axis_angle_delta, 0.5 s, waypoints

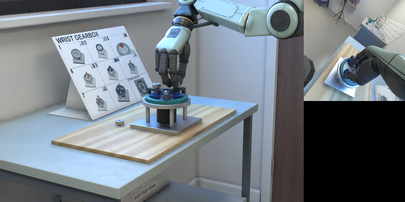R 466 90 145, -1 1 -100, -8 100 1, 18, tips 19 38 148, 31 76 150, 8 74 149, -13 49 79. Camera -422 1288 451, 62 -75 -24, -78 -63 -2

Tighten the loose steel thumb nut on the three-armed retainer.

position: -0.2 0.0 -0.1; rotation: 0.00 -0.01 -1.00 49.1; gripper: 0.1; thumb: 0.3 2.4 -0.8; index: -0.2 -1.3 -0.4; middle: -0.1 -1.1 -0.5; ring: 0.0 0.1 -0.7
